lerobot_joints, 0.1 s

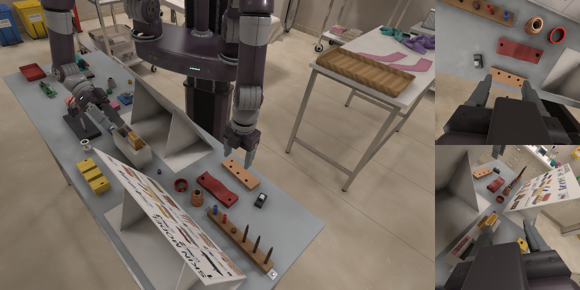R joints 12 37 37 93 -97 -60 -25, 447 -76 1056, 19 83 -52, 82 16 55, 66. L joints 24 34 18 109 1 18 -42, 387 332 1025, 0 0 -100, -29 -96 0, 66. Torso joints 869. Base. Camera 934 456 1611, -68 -24 -69, -38 92 6
{"right_j1.pos": 12.1, "right_j2.pos": 37.2, "right_j3.pos": 36.7, "right_j4.pos": 93.5, "right_j5.pos": -96.9, "right_j6.pos": -59.6, "right_j7.pos": -25.4, "right_grip.pos": 71, "left_j1.pos": 24.0, "left_j2.pos": 34.2, "left_j3.pos": 17.8, "left_j4.pos": 109.4, "left_j5.pos": 1.2, "left_j6.pos": 18.5, "left_j7.pos": -42.0, "left_grip.pos": 70, "t1.pos": 869.3, "forward.pos": 0.0, "left.pos": 0.0, "turn_left.pos": 0.0}

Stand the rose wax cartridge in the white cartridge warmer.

{"right_j1.pos": 14.1, "right_j2.pos": 29.5, "right_j3.pos": 44.8, "right_j4.pos": 100.4, "right_j5.pos": -77.6, "right_j6.pos": -59.6, "right_j7.pos": -39.4, "right_grip.pos": 71, "left_j1.pos": 24.0, "left_j2.pos": 34.1, "left_j3.pos": 17.8, "left_j4.pos": 109.4, "left_j5.pos": 1.1, "left_j6.pos": 18.4, "left_j7.pos": -42.0, "left_grip.pos": 70, "t1.pos": 869.3, "forward.pos": 0.0, "left.pos": 0.0, "turn_left.pos": 0.0}
